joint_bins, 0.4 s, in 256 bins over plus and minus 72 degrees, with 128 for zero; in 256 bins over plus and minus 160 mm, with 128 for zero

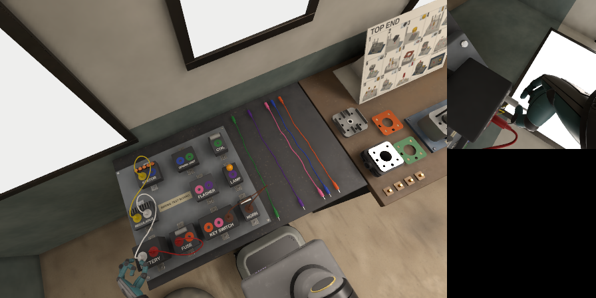R joints -92 51 -22 88 -77 55 56, 379 429 124, 76 -55 -35, 58 81 0, 9, tips 12 25 90, 15 54 91, 6 37 54. Torso joints 583. Base. Camera 282 130 901, 35 -11 -93, -45 -89 -6

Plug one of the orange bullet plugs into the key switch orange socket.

137 115 137 120 149 132 100 31 129 129 128 128 128 128 128 128 131 128 128 128 128
